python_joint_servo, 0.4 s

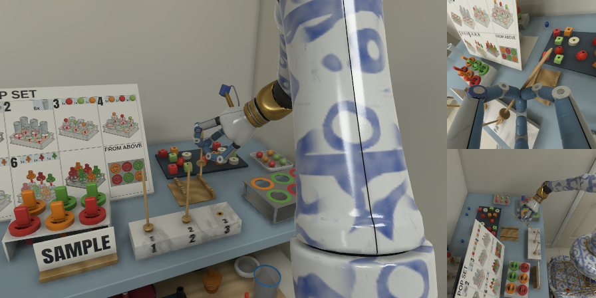R joints 10 25 -23 105 71 62 29, 589 -75 156, 55 53 -64, 1 -77 -63, 2, tips 0 -11 132, 7 4 132, -7 4 132. Torso joints 475. Base. Camera -21 174 438, 82 -41 -40, -43 -90 5
arm.servo_j([0.170, 0.433, -0.399, 1.834, 1.247, 1.074, 0.505])
arm.gripper.move(0.002)
arm.move_thumb(0.000, -0.011, 0.132)
arm.move_index(0.007, 0.004, 0.132)
arm.move_middle(-0.007, 0.004, 0.132)
torso.move(0.475)
base.move(0.000, 0.000, 0.000)

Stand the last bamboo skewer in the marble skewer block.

arm.servo_j([0.284, 0.431, -0.342, 1.956, 1.413, 1.172, 0.025])
arm.gripper.move(0.000)
arm.move_thumb(0.000, -0.007, 0.129)
arm.move_index(0.000, 0.000, 0.127)
arm.move_middle(0.000, 0.000, 0.127)
